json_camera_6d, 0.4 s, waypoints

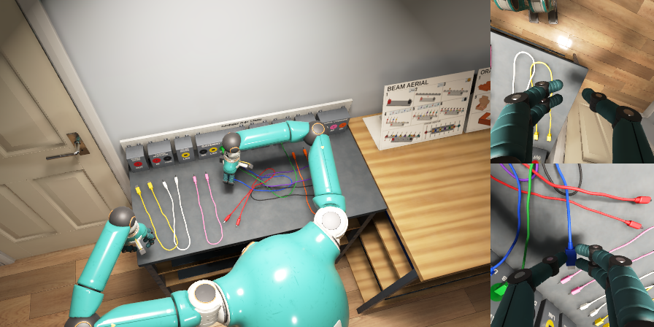R -57 58 1486, -5 56 83, -26 79 -55, 10, tips 0 -16 144, 12 12 146, -12 12 146. L -360 281 1273, -1 52 86, -85 44 -28, 27, tips 0 23 146, 12 -21 147, -12 -21 147. Base. Camera 1384, 2 -53 -85
{"right": {"position": [-0.057, 0.058, 1.486], "rotation": [0.964, 0.245, -0.105, -0.262, 0.795, -0.548], "gripper": 0.010, "thumb": [0.000, -0.016, 0.144], "index": [0.012, 0.012, 0.146], "middle": [-0.012, 0.012, 0.146]}, "left": {"position": [-0.360, 0.281, 1.273], "rotation": [0.526, 0.731, -0.434, -0.850, 0.444, -0.283], "gripper": 0.027, "thumb": [0.000, 0.023, 0.146], "index": [0.012, -0.021, 0.147], "middle": [-0.012, -0.021, 0.147]}, "base": [0.000, 0.000, 0.000]}

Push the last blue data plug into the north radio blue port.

{"right": {"position": [-0.011, 0.001, 1.479], "rotation": [0.794, 0.538, -0.284, -0.605, 0.651, -0.458], "gripper": 0.000, "thumb": [0.000, 0.003, 0.135], "index": [0.012, -0.004, 0.140], "middle": [-0.012, -0.003, 0.139]}, "left": {"position": [-0.360, 0.281, 1.272], "rotation": [0.526, 0.732, -0.433, -0.850, 0.444, -0.284], "gripper": 0.027, "thumb": [0.000, 0.023, 0.146], "index": [0.012, -0.021, 0.147], "middle": [-0.012, -0.021, 0.147]}, "base": [0.000, 0.000, 0.000]}
